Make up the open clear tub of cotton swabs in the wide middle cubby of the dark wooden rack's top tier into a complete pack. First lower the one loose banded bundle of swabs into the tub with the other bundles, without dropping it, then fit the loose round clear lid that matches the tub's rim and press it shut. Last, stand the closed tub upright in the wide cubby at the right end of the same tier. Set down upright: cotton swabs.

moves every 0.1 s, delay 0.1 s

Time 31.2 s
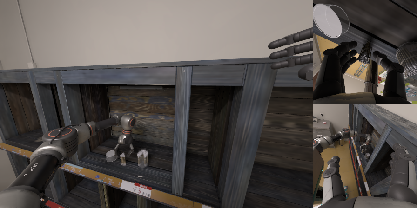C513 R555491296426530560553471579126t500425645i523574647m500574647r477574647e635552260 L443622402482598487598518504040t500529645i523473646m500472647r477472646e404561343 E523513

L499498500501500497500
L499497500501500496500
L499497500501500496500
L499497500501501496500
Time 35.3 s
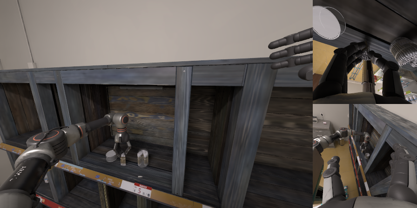C513 R555491296426530560553471579126t500425645i523574647m500574647r477574647e635552260 L443619403500600491600500503012t500517645i523493646m500487647r477486646e395562339 E523513

L501488500
L502478499
L504469499
L510463499
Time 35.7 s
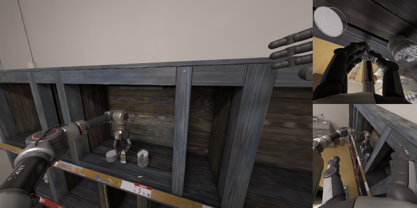C513 R555491296426530560553471579126t500425645i523574647m500574647r477574647e635552260 L444610402500600491600500503012t500517645i523493646m500487647r477486646e396558339 E523513

L517459498500501500500
L528464496500503500500
L540476494500504500500e524485509
L546487494500504500500
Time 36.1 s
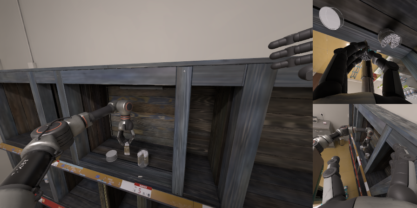C513 R555491296426530560553471579126t500425645i523574647m500574647r477574647e635552260 L456595401500600492600500499012t500517645i523493646m500487647r477486646e404552342 E523513

L547495494
L540501495
L529502496
L517501497
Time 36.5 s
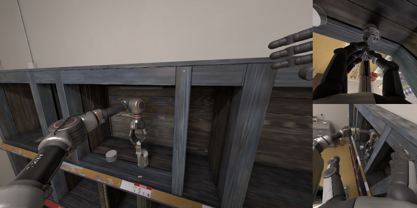C513 R555491296426529560553471579126t500425645i523574647m500574647r477574647e635551260 L473594398500600492600500498012t500517645i523493646m500487647r477486646e414550346 E523513

L507500499
hold
hold
hold
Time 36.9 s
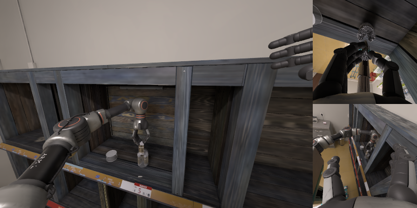C513 R555491296426530560553471579126t500425645i523574647m500574647r477574647e635552260 L475594398500600492600500498012t500517645i523493646m500487647r477486646e416550346 E523513

hold
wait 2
L501502501500499500500
L502505501500498500500
L501507501
